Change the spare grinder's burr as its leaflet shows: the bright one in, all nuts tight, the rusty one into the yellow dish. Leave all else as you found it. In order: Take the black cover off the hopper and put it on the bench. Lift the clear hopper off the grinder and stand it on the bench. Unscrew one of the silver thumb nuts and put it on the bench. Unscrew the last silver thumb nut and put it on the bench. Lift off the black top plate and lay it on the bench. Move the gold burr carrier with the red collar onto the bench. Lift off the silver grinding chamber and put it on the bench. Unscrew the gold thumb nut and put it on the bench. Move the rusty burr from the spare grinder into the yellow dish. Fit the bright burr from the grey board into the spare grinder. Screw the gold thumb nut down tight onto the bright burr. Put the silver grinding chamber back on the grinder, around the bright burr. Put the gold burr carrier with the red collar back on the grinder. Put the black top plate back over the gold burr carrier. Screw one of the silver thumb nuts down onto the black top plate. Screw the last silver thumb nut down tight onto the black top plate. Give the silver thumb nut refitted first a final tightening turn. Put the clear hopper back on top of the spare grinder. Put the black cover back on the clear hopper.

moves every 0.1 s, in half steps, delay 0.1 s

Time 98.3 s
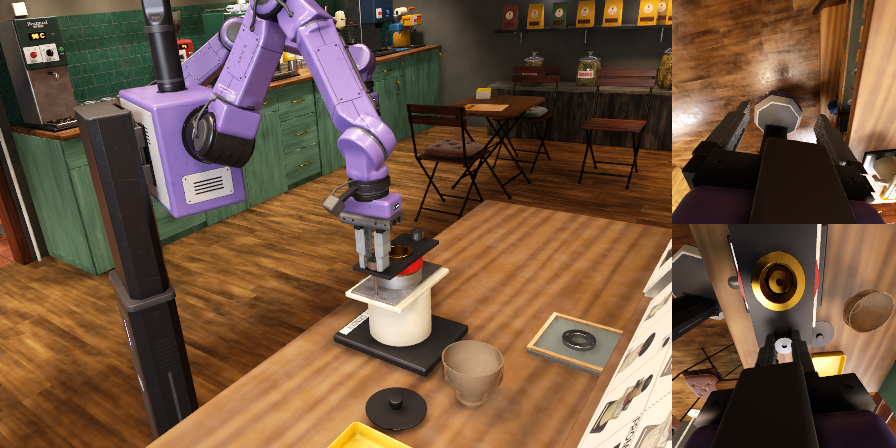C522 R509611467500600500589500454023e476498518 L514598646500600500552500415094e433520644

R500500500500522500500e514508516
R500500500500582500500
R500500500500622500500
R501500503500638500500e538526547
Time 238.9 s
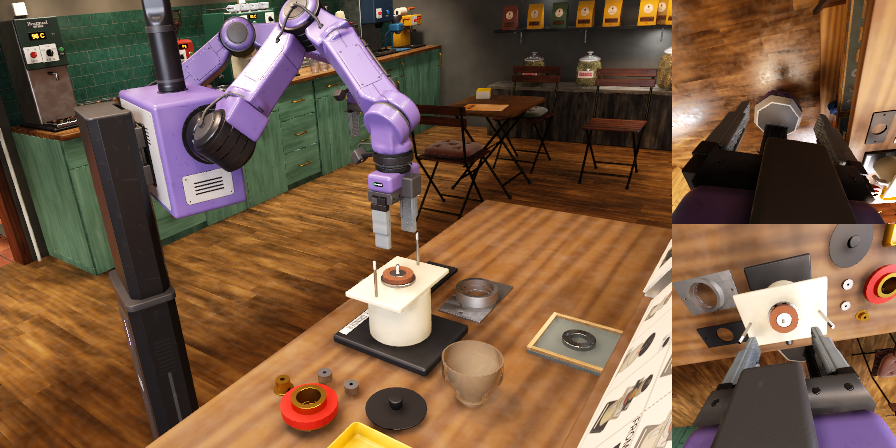C522 R520604482500600500438500422074e485511547 L514598646500600500552500415094e433520644

R500516500
R500532500
R500554500
R500564500
R500570500e533526488
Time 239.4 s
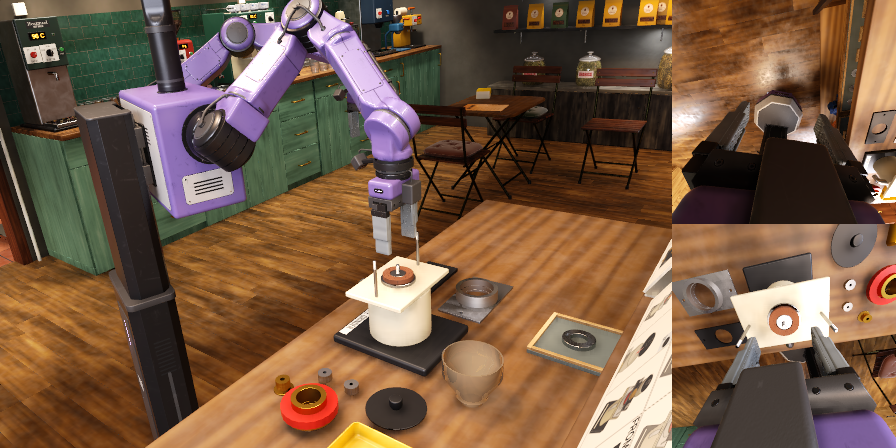C522 R520608482500600500438500422074e487512546 L514598646500600500552500415094e433520644

R500568500
R497562501
R500552500
R498534499
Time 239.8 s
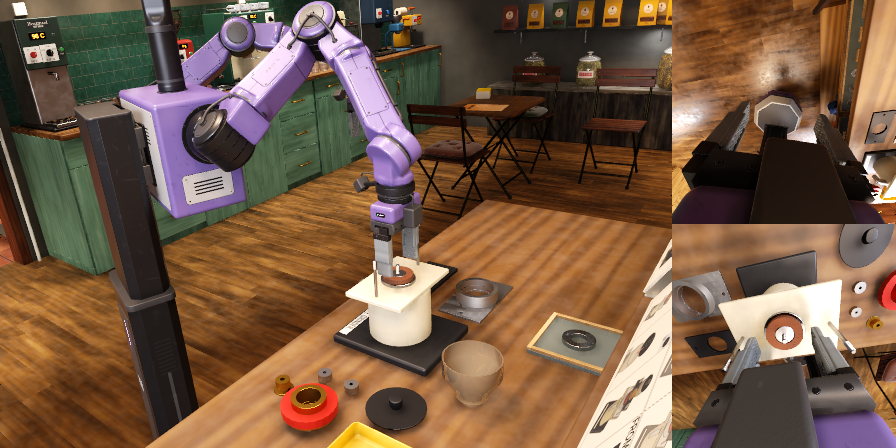C522 R520620482499600501438500422074e492516544 L514598646500600500552500415094e433520644

hold
hold
hold
R499500502
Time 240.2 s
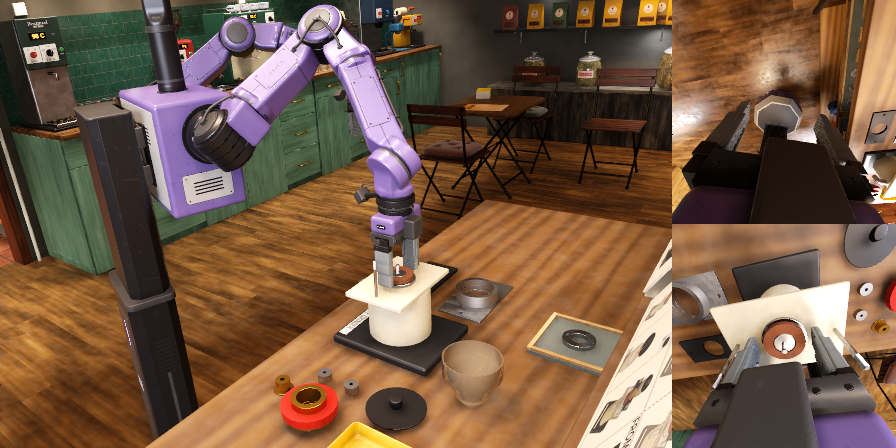C522 R520624481500600500438500422074e494517542 L514598646500600500552500415094e433520644

hold
R500500500500500500460
R500500500500500500460
R500500500500500500460
R500500500498500499490
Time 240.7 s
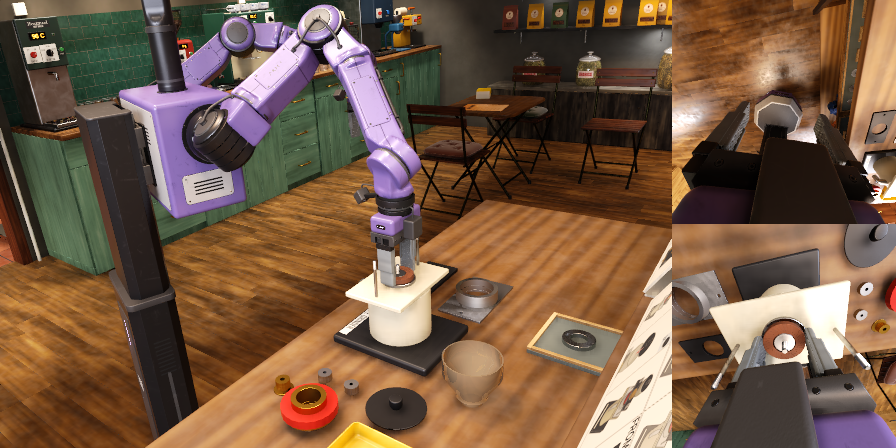C522 R520624482500600500438500422057e494517542 L514598646500600500552500415094e433520644

R500490500500500500490
R500472500500500500490
R500456500e481486515
R500452500
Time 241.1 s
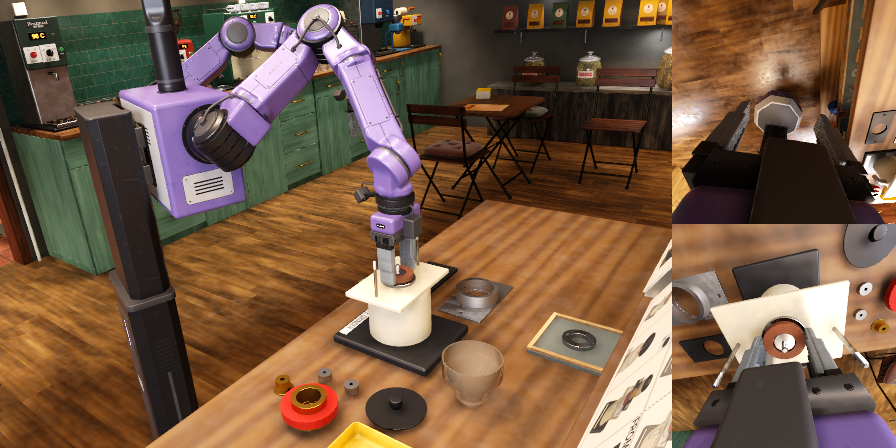C522 R520623482500600500438500422057e493517543 L514598646500600500552500415094e433520644

R499460502
hold
R500488500
hold
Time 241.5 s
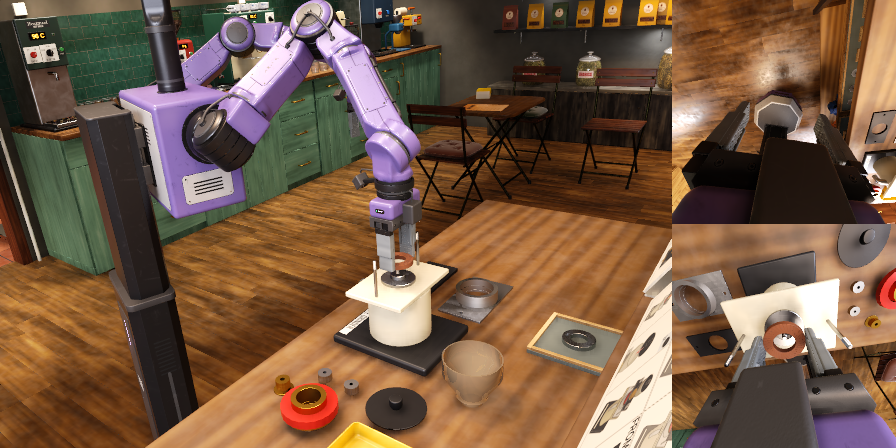C522 R520616482500600500438500422057e490515545 L514598646500600500552500415094e433520644

hold
hold
R497476496
R496454487
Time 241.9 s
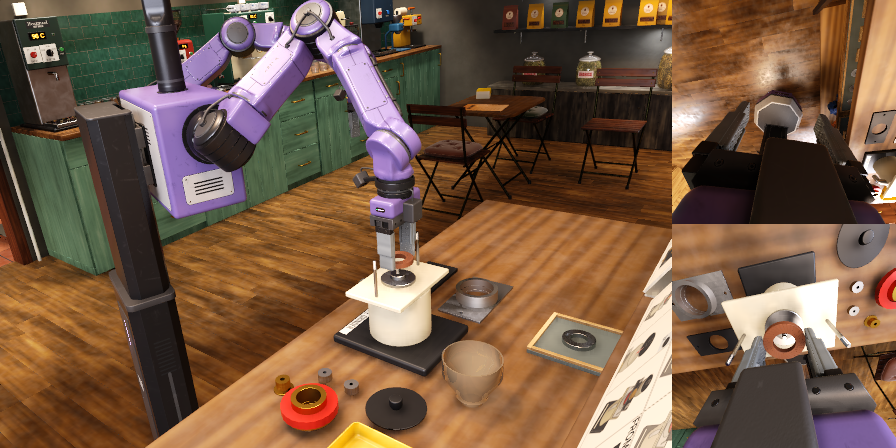C522 R520616481500600500438500422057e490515545 L514598646500600500552500415094e433520644

R490428468
R482418448e484474483
R476434417e501480455
R469462391e521492430
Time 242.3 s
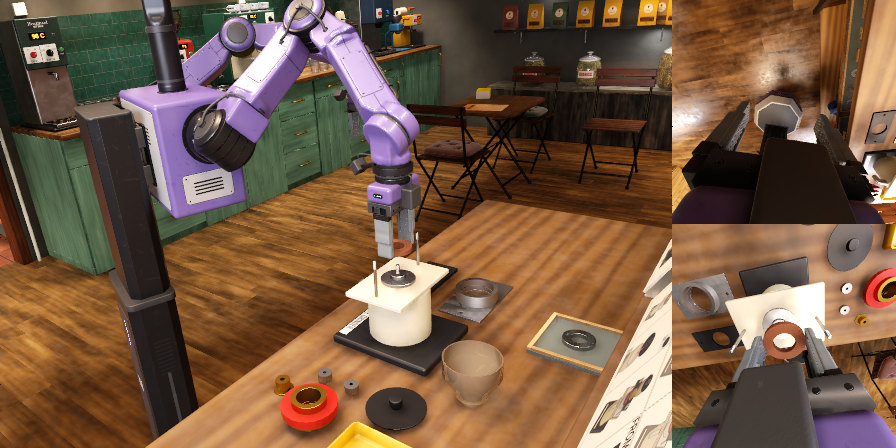C522 R519607478500600500438500422057e487511543 L514598646500600500552500415094e433520644

R464498375e534502405
R465524369e540512393
R464546371e541524386
R464556375e539532383
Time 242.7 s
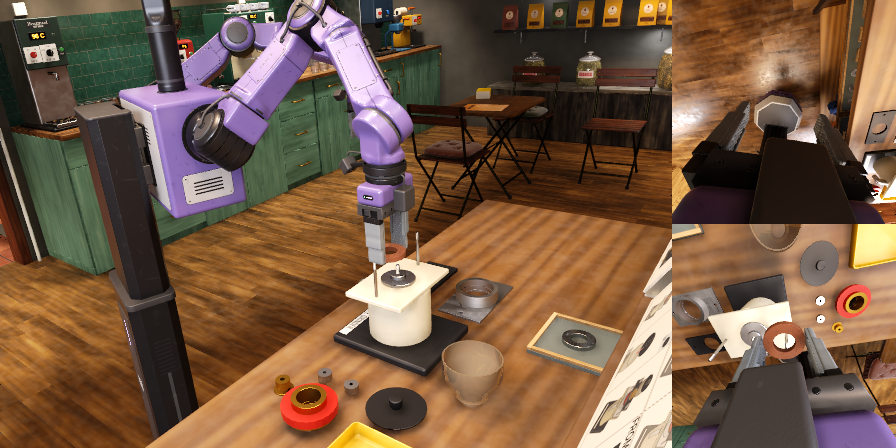C522 R514603459500600501438501422057e492510530 L514598646500600500552500415094e433520644

R463564377e533540382
R464566379e524546381
R465568378e516552380
R465568378e508556382
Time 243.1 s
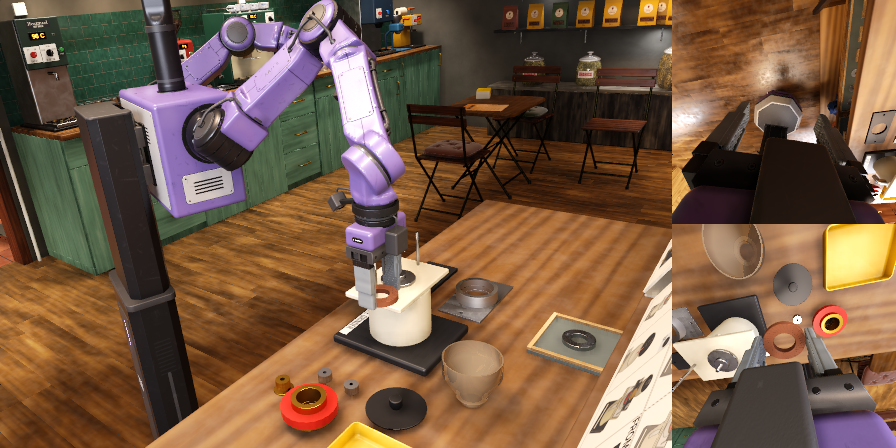C522 R509613439500600501438501422057e497516511 L514598646500600500552500415094e433520644

R465566378e500562383
R465566378
R466566380
R467566381
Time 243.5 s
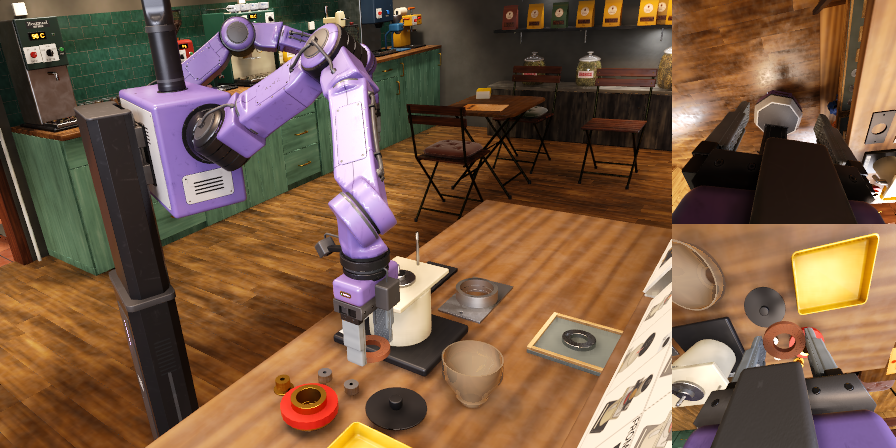C522 R503624420499600501438501422057e498526491 L514598646500600500552500415094e433520644

R468562388
R471556399
R478544421
R485530442
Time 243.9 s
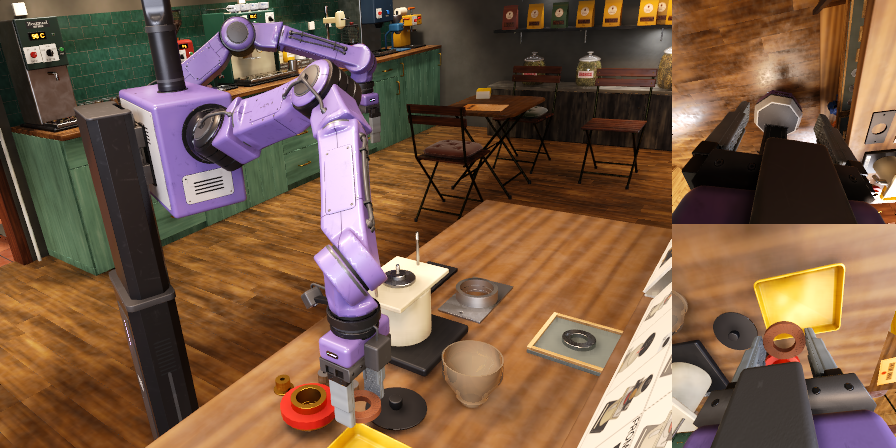C522 R498634402499600501438501422057e493538474 L514598646500600500552500415094e433520644

R493516467
hold
hold
hold
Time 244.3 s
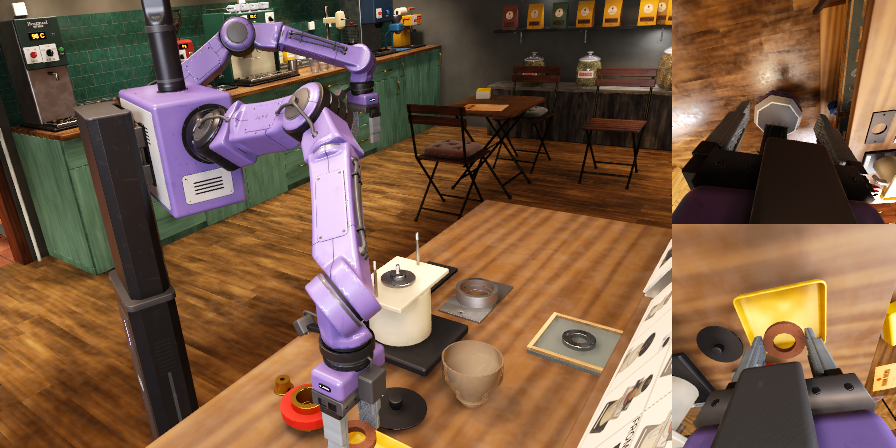C522 R496638394500600501438500422057e490544468 L514598646500600500552500415094e433520644

hold
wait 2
R499516502
R499534502
R499558502
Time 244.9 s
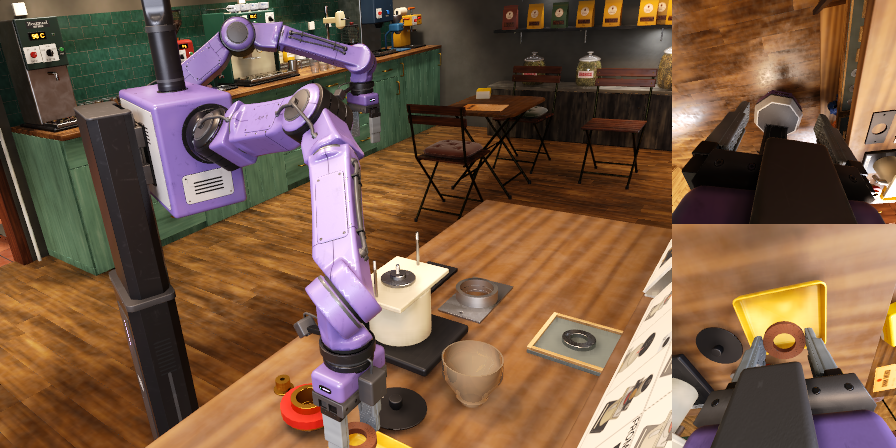C522 R496639394500600500438500422057e490544468 L514598646500600500552500415094e433520644

R501570498
R500572500
R500566500
R500552500
